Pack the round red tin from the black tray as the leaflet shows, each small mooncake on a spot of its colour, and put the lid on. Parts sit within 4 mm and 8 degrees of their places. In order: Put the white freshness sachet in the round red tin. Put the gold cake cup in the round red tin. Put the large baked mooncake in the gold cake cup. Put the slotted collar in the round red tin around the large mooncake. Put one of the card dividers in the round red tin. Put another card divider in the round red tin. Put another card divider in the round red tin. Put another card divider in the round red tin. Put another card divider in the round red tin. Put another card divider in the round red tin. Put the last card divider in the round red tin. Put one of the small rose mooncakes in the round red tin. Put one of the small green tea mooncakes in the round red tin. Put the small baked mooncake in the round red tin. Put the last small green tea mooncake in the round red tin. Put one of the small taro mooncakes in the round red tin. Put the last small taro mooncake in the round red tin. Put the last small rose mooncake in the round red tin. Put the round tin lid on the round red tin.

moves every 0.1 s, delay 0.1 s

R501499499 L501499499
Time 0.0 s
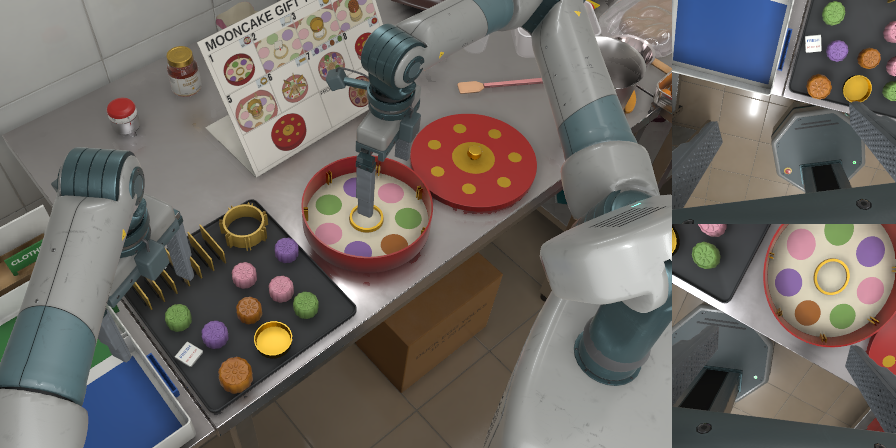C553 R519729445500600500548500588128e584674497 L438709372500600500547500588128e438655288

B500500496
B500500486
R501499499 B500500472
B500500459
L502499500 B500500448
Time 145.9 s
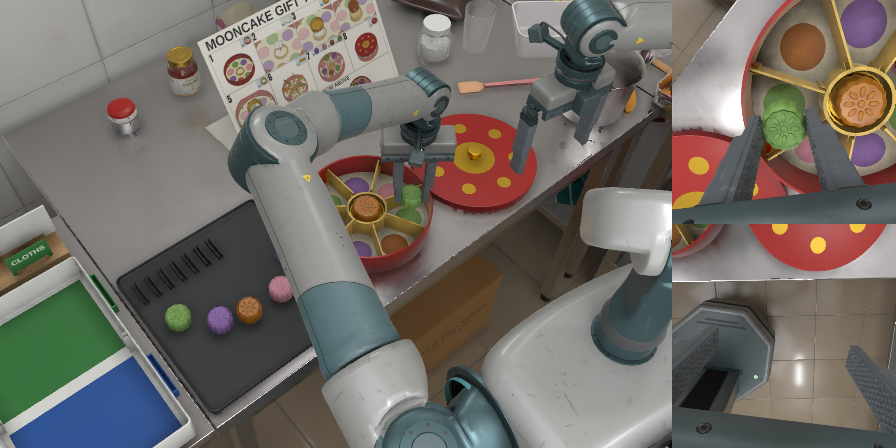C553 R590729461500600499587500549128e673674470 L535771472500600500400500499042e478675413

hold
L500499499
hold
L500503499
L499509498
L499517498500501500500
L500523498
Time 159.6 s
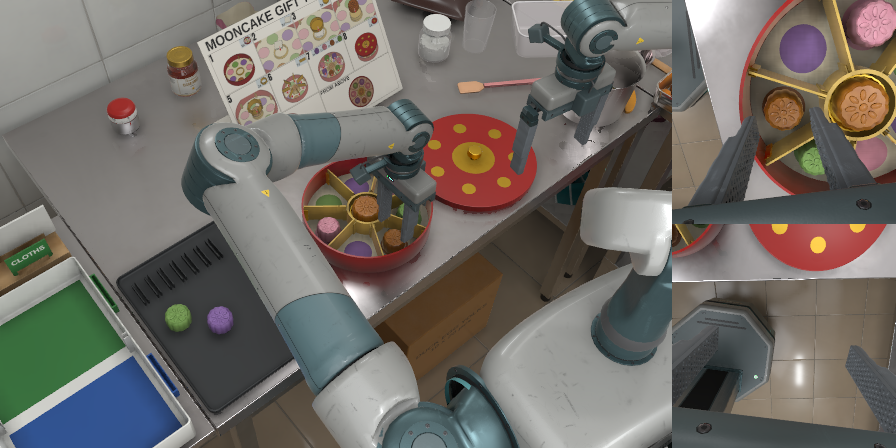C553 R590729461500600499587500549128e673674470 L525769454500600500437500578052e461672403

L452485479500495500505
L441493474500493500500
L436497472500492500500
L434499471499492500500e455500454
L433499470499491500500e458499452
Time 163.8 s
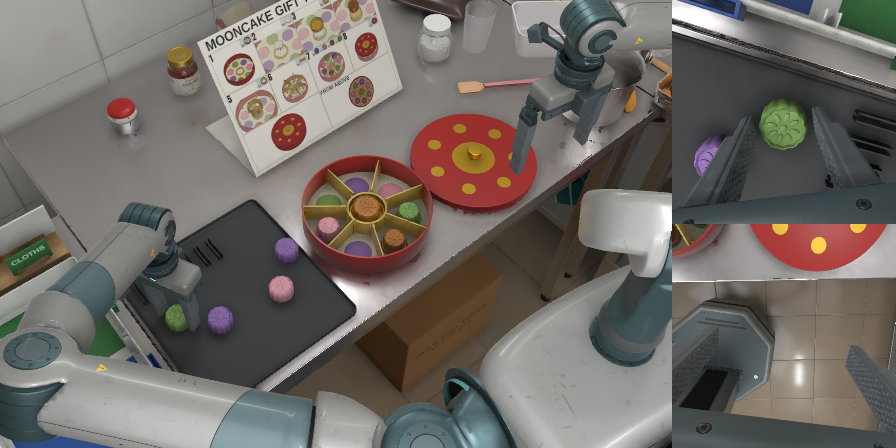C553 R590729461500600499587500549128e673675470 L427784414500600499410501544057e416685336

hold
hold
hold
L500499500500500500496
hold
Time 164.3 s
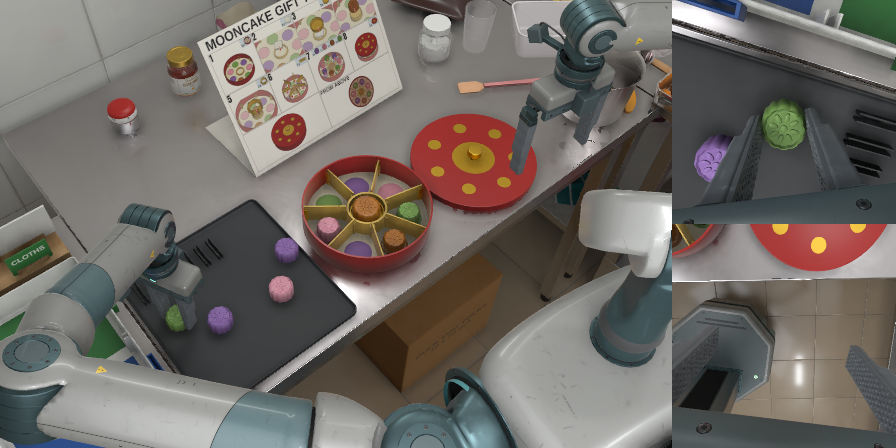C553 R590729461500600499587500549128e673675470 L427784414500600500410500544042e416685335

hold
L501499499
hold
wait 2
L500488499
L501475500e501488499
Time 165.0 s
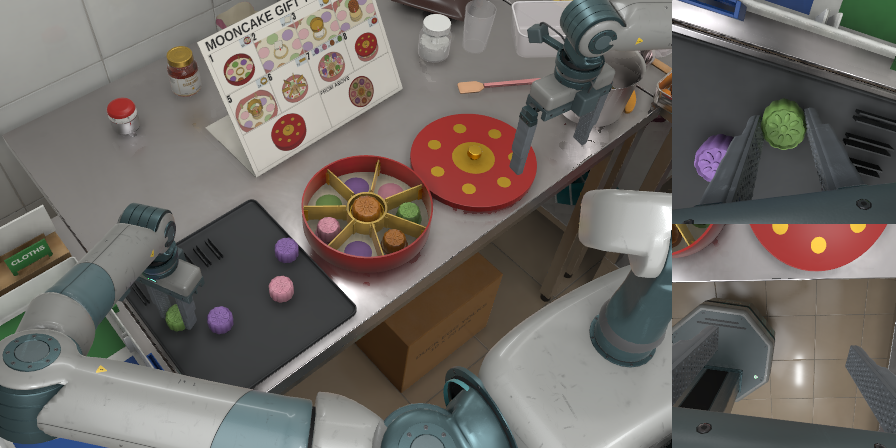C553 R590729461500600499587500549128e673675470 L427784414500600500410500544042e416685335

L504458503e502480499
L509447507e504475504
L519448518e507475516
L530455528e510478530
L541469539e514481545
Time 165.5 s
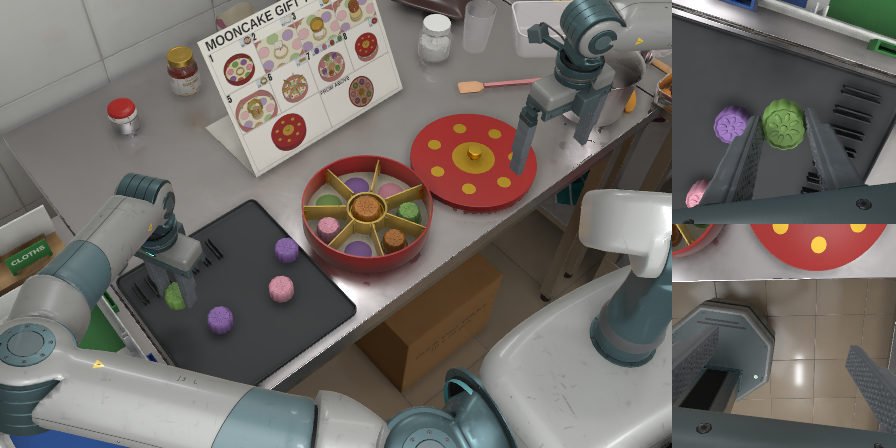C553 R590729461500600500587500549128e673674470 L431768417500600500410500544042e417677335

L548481546
L552490550
L554495551
L554497551
L554499551501499500500e532498563
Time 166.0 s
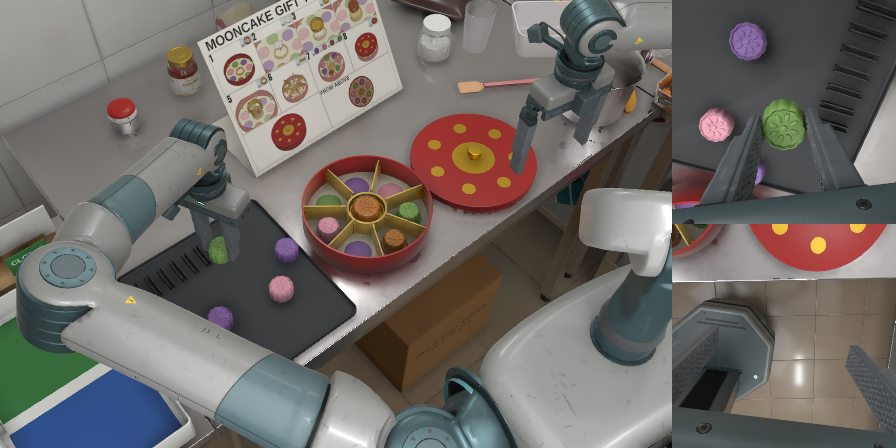C553 R590729461500600499587500549128e673674470 L450761436500600499410500544042e424672356

L554499552e535498561
L554499551e538500560
L554499551e541504559
L553499551e544506557
L553499551e547506554
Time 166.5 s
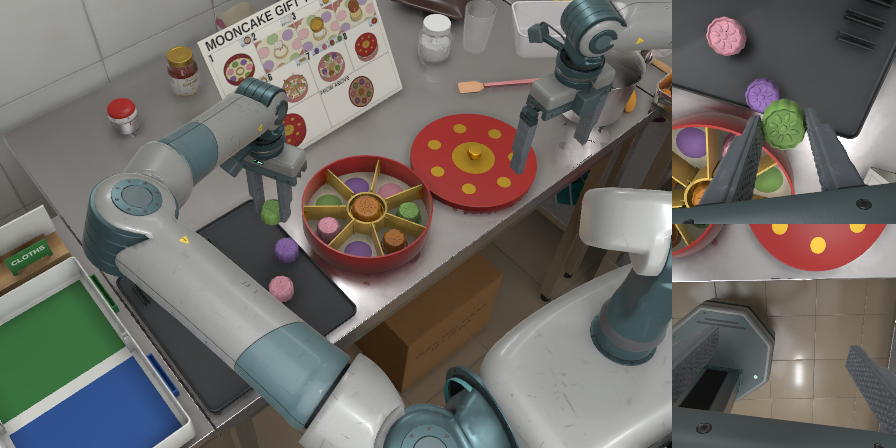C553 R590729461500600500587500549128e673674470 L472761458500600499410500543042e437671380

L551499549e548509551
L547502545
L541507538
L531514529
L521521519
